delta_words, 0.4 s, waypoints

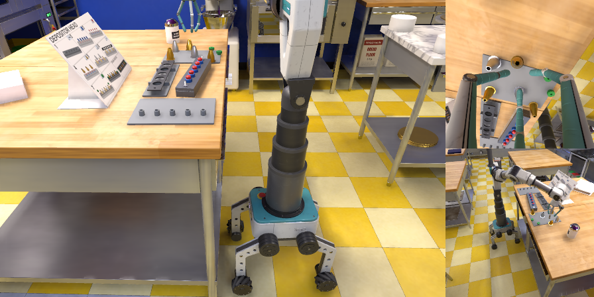R -179 422 1764, 0 99 -15, 96 -4 -27, 52, tips 0 -32 200, 28 16 200, -28 16 199. Base. Camera 1438, -1 56 83, 100 2 0

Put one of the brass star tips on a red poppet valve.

R left 16 down 31 away 24 tipnear 6i500500500m500500500 B500500500
